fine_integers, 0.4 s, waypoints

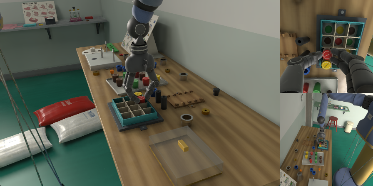R 546 -298 56, 0 0 -100, -95 30 0, 24, tips 0 -24 176, 15 23 178, -15 23 178. Camera 92 -931 460, 52 73 -45, 80 -59 -4
54641,-29820,5603,-18572,25273,21,2421,0,-2363,17636,1517,2275,17783,-1517,2339,17832

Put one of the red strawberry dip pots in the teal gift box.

54696,-29848,5572,-18575,25262,20,2969,0,-2646,17668,1517,2552,17805,-1517,2697,17845
